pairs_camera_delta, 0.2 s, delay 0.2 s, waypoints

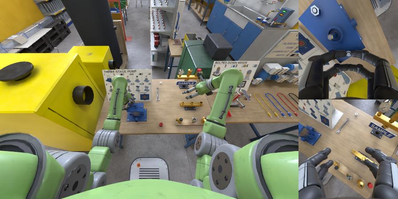R 281 -53 669, -28 16 95, 82 -47 33, 86, tips 19 -51 147, 18 51 147, -18 51 147, -18 -50 147. L -170 50 776, 0 57 82, -59 66 -46, 7, tips 20 12 130, 18 -11 131, -18 -4 130, -18 6 129. Base. Head 0 55. Camera 807, 0 -57 -82

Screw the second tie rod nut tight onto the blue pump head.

R: position x=-1 y=+0 z=+0 grip=-1 thumb thumb_x=+0 thumb_y=+0 thumb_z=+0 index index_x=+0 index_y=+0 index_z=+0 middle middle_x=+0 middle_y=+1 middle_z=+0 ring ring_x=+0 ring_y=-1 ring_z=+0 | L: position x=-1 y=+1 z=+0 rotation rx=+0.0 ry=-0.3 rz=-0.1 grip=+4 thumb thumb_x=+0 thumb_y=+3 thumb_z=+0 index index_x=+0 index_y=-2 index_z=+0 middle middle_x=+0 middle_y=-1 middle_z=+0 ring ring_x=+0 ring_y=+3 ring_z=+0 | base forward=+0 left=+0 turn_left=+0.0 | head pan=-0.3 tilt=-0.1
